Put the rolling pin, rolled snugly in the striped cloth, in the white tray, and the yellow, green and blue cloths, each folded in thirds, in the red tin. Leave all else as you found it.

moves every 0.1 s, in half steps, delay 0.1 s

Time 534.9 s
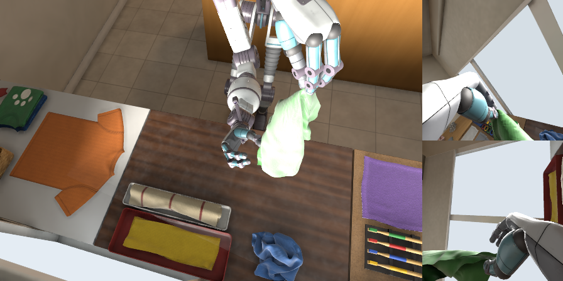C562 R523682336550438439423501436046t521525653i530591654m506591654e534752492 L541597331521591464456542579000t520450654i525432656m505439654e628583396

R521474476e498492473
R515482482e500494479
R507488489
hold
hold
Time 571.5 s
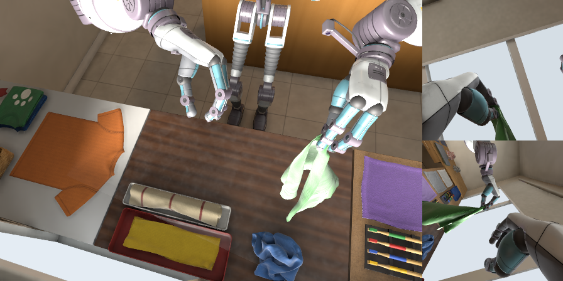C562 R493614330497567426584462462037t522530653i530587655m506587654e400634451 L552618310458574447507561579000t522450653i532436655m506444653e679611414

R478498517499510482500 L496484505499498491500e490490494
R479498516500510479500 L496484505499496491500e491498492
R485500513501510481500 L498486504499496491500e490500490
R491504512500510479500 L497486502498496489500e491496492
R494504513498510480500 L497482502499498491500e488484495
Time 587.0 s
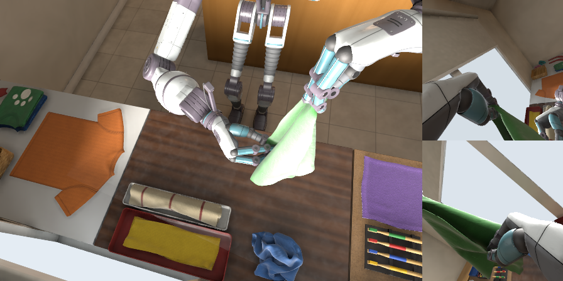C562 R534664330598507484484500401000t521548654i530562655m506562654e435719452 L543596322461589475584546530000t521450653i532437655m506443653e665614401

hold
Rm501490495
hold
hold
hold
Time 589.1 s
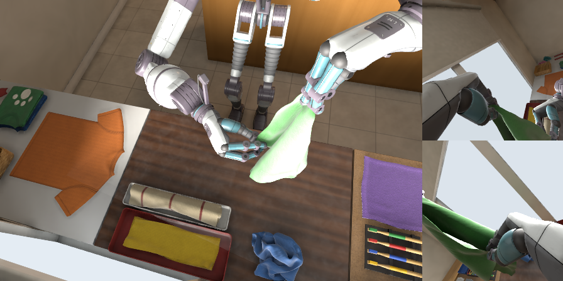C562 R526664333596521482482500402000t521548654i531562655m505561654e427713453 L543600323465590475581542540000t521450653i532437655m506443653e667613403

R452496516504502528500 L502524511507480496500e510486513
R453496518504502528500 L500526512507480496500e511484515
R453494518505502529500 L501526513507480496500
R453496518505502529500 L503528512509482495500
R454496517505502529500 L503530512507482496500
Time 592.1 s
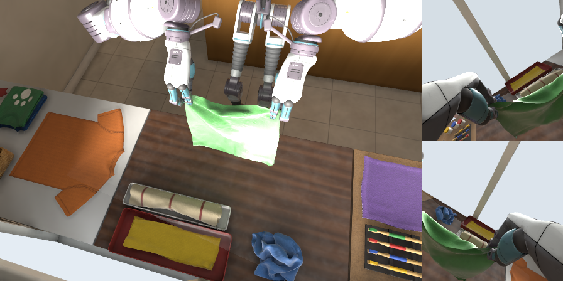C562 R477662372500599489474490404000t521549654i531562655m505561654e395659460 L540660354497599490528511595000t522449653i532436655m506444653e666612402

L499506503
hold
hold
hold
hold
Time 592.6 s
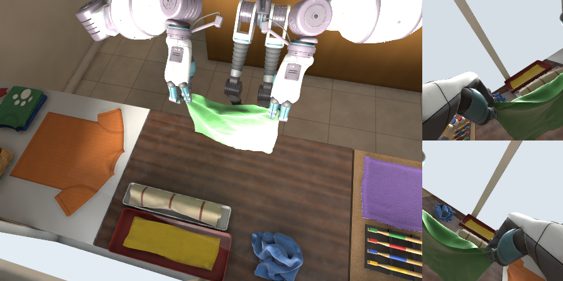C562 R476661373497599490474490404000t521549654i531562655m505561654e394658460 L540661355497600491527510596000t522449653i532436655m506444653e665612401

hold
hold
hold
hold
hold
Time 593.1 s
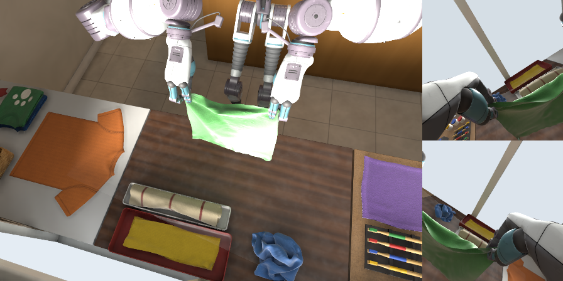C562 R476661373497599490474490404000t521549654i531562655m505561654e394658460 L540661355497600491527510596000t522449653i532436655m506444653e665612401

hold
hold
hold
hold
R501504509503500498500 L503502510502500499500
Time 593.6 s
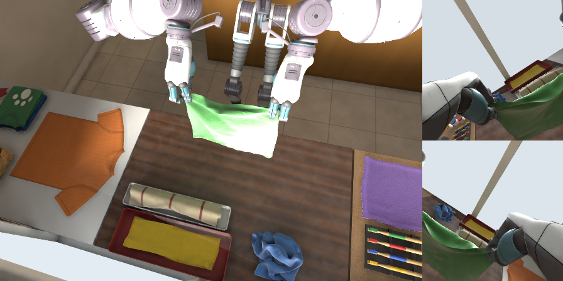C562 R476661373498599490474490404000t521549654i531562655m505561654e394658460 L540661355497600491527510596000t522449653i532436655m506444653e665612401

R504506519506500499500 L507506519506500499500
R505510529508500498500 L509510527508500498500e507492508
R507510533511500498500e490484510 L512510532510500497500
R506512538512500497500e485468518 L514512536512500497500
R507510540514500496500e485466518 L515512538514500496500
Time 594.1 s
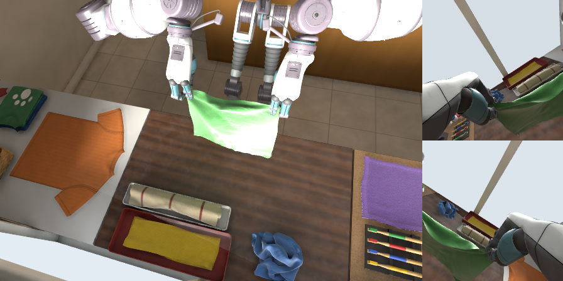C562 R477663378499600495474495404000t521549654i531562655m505561654e394657461 L542663360499600495527505596000t522449653i532436655m506444653e666611403

R508514542514500496500e487474517 L516516539514500496500
R508514542514500496500e488472516 L516514539514500496500
R508514542514500496500e488478516 L515514538514500496500
R507512540513500495500e492488514 L515512538513500495500
R507512535511500496500e492484514 L511512535511500496500
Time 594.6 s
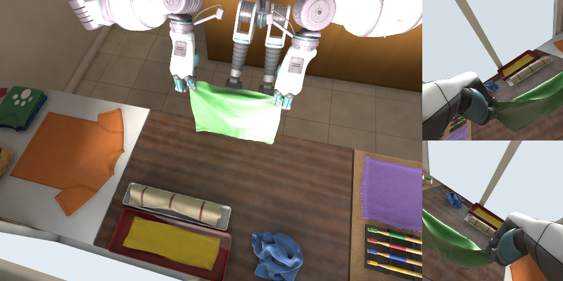C562 R479667389502600506474506404000t521549654i531562655m505561654e390650465 L546667371501600507527493596000t522449653i532436655m506443653e669611405

R505510532510500497500e492476514 L511512531511500496500
R503508526508500498500e492478514 L510510525510500497500
R504508519508502498500 L508508518508500498500
R503502510 L503502510
hold
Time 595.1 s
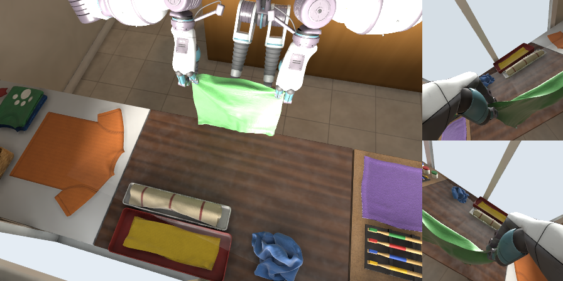C562 R481669397505599514473515405000t521549654i531562655m505561654e388646468 L549669379504599515527484595000t522449653i532436656m506443653e670612406

L500500500
hold
hold
hold
hold
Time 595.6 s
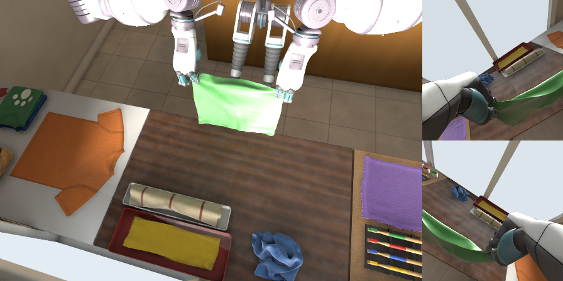C562 R481669398505599515473516405000t521549654i531562655m505561654e388646468 L549669379504599516527484595000t522449653i532436656m506443653e670612406

hold
hold
hold
hold
hold
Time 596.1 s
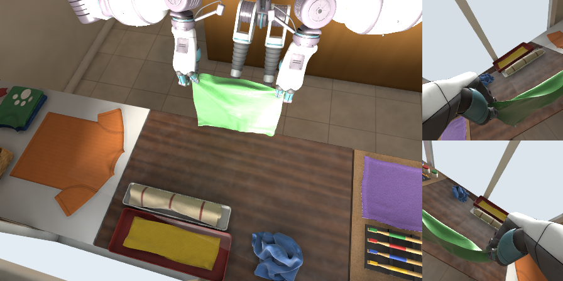C562 R481669397505599515473516405000t521549654i531562655m505561654e388646468 L549669379504599516527484595000t522449653i532436656m506443653e670612406

hold
hold
hold
hold
hold
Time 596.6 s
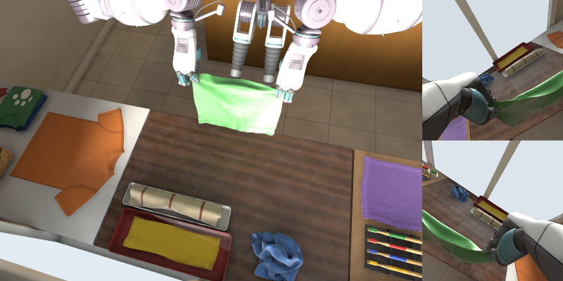C562 R481669397505599515473516405000t521549654i531562655m505561654e388646468 L549669379504599516527484595000t522449653i532436656m506443653e670612406

hold
hold
hold
hold
hold
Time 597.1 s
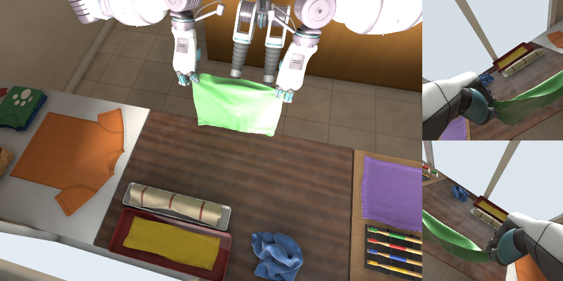C562 R481669397505599515473516405000t521549654i531562655m505561654e388646468 L549669379504599516527484595000t522449653i532436656m506443653e670612406

hold
hold
hold
hold
hold
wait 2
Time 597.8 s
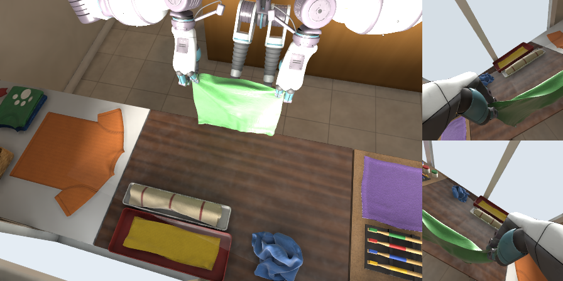C562 R481669397505599515473516405000t521549654i531562655m505561654e388646468 L549669379504599516527484595000t522449653i532436656m506443653e670612406

hold
hold
R499504505504500500500 L503504505502500499500
R500508512506498499500 L506508510506500499500
R500512516508500498500 L508514514508500498500
R501514518508500498500 L509514516508500498500
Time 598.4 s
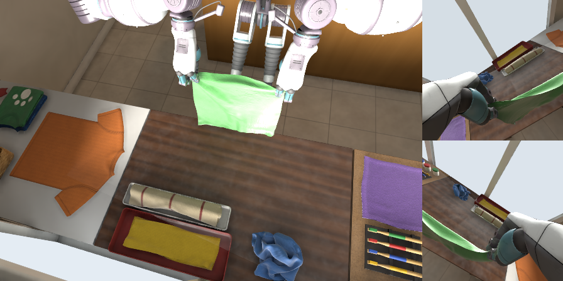C562 R481671400505598518474519405000t521549654i531562655m505561654e388647469 L550671380505598519527481594000t522449653i532436656m506443653e671613406

R499516519508500498500 L507516517508500498500
R500518516508500498500 L506516515508500498500
R499518510 L504518507
R498518501 L502518499
R496518489498500501500 L498518489498498501500
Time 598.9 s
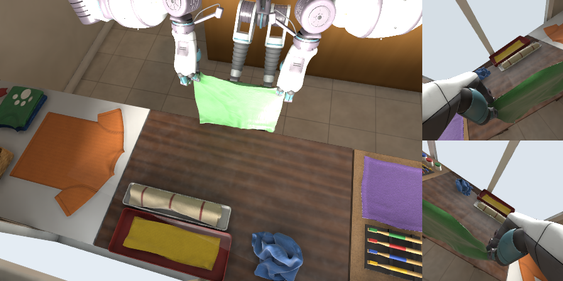C562 R481675403507597523474524406000t521549654i531562655m505561654e388649470 L551675383506597523526476593000t522449653i532436656m506443653e671615406

R493518481495500503500 L495518480494498501500
R491520473490500503500 L493518472492500502500
R489520469490500503500 L493520467489500502500
R489524465489500504500 L492524466488500503500
R488528463489500504500 L491528464488500503500
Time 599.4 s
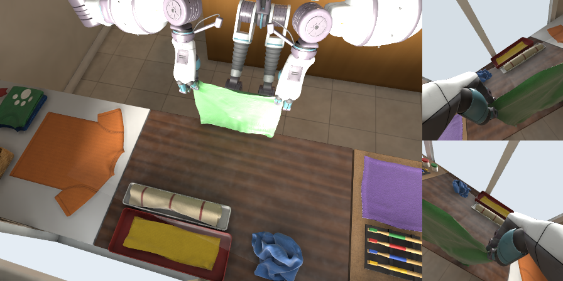C562 R479680396505598517474517405000t521549654i531562655m505561654e388652470 L549680377505599517526483595000t522449653i532436656m506443653e670617404

R489532460486500504500e497514506 L490532459489500504500e496512493
R487536457486500504500e496514509 L488534456489500504500
R486538455488500503500 L490538455488500503500
R485540453489500504500 L489540453488500503500
R483546450489500504500 L487548450488500503500
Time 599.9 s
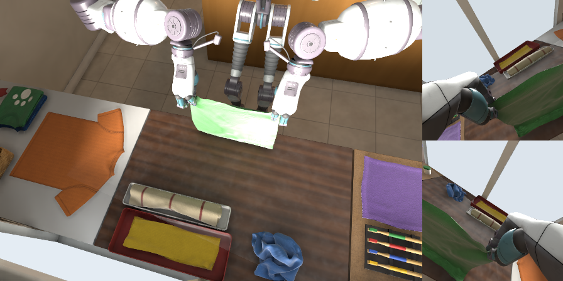C562 R476689385502600507473507404000t521549654i531562655m505561654e388656471 L546689366502600507527492596000t522449653i532436655m506443653e668621401

R482550445489500504500 L487550445489500504500
R481554444489500502500 L485554442489500504500
R483556443489500502500 L488554443490500503500e486528483
R483554447490500503500 L487552445490500503500e483522482
R485550451490500503500e506520494 L488548451490500503500e482520485
